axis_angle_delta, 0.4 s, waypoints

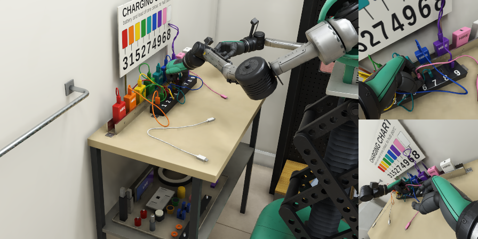R 504 -169 111, 0 98 -21, 100 0 0, 14, tips 15 26 124, 15 67 125, 7 43 74, -10 40 66, -21 39 59. L 616 16 48, 11 -26 -96, -99 0 -11, 3, tips 18 -34 124, 16 -58 126, 7 -45 62, -10 -43 56, -22 -42 51. Base. Camera 27 1398 744, 33 -80 -50, -92 -40 4

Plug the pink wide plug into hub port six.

right position: 0.0 0.0 0.0; rotation: -0.97 -0.15 -0.21 0.2; gripper: 1.4; thumb: 0.0 0.0 0.0; index: 0.0 0.0 0.0; middle: 0.0 0.0 0.0; ring: 0.0 0.0 0.0; little: 0.1 0.0 -0.1
left position: 0.0 0.0 0.2; rotation: -0.56 -0.79 -0.25 0.3; gripper: 0.0; thumb: 0.1 -3.1 -1.4; index: 0.6 3.2 -1.6; middle: 0.0 0.0 0.0; ring: 0.0 0.0 0.0; little: 0.1 0.1 0.1
base: 0.0 0.0 0.0
